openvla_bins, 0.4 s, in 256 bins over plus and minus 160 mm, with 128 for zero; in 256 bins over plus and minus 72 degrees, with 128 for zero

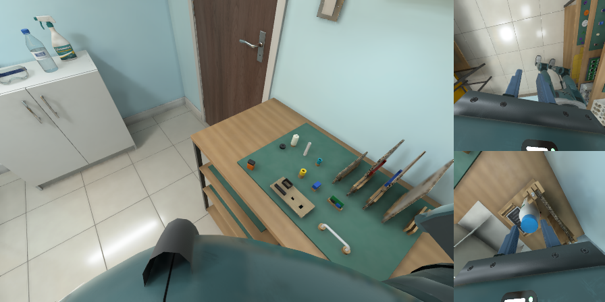R 769 235 314, 0 67 74, 98 -14 13, 45. L -400 56 244, 0 67 74, 98 -15 14, 31. Base. Head -12 48. Camera 634, 0 -67 -74

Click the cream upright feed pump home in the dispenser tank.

84 87 141 132 124 126 87 128 128 128 128 128 128 71 128 128 128 128 128
